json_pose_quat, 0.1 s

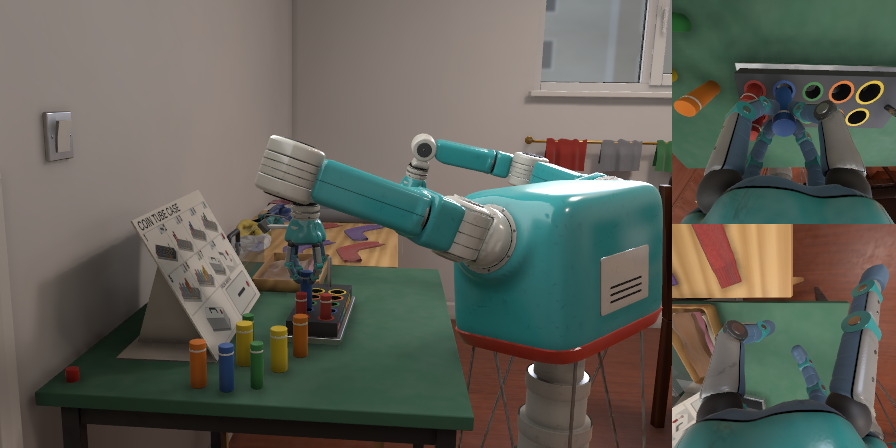R 619 -205 151, 25 4 -97, -97 9 -24, 31, tips 0 -22 123, 90 0 114, 0 22 123, -96 0 108. L 401 339 117, 0 -1 -100, 100 -4 0, 19, tips 0 15 123, 15 0 123, 0 -17 122, -17 0 122. Base. Camera -619 1163 481, 73 -65 -19, -66 -75 1
{"right": {"position": [0.619, -0.205, 0.151], "rotation": [0.106, -0.672, 0.730, -0.069], "gripper": 0.031, "thumb": [0.000, -0.022, 0.123], "index": [0.090, 0.000, 0.114], "middle": [0.000, 0.022, 0.123], "ring": [-0.096, 0.000, 0.108]}, "left": {"position": [0.401, 0.339, 0.117], "rotation": [0.002, 0.723, 0.691, -0.002], "gripper": 0.019, "thumb": [0.000, 0.015, 0.123], "index": [0.015, 0.000, 0.123], "middle": [0.000, -0.017, 0.122], "ring": [-0.017, 0.000, 0.122]}, "base": [0.000, 0.000, 0.000]}

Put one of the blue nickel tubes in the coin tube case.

{"right": {"index": [0.094, 0.000, 0.111], "ring": [-0.096, 0.000, 0.109]}, "left": {"position": [0.399, 0.338, 0.115], "gripper": 0.004, "thumb": [0.000, 0.000, 0.114], "index": [-0.006, 0.000, 0.110], "middle": [0.000, 0.002, 0.111], "ring": [0.003, 0.000, 0.111]}}
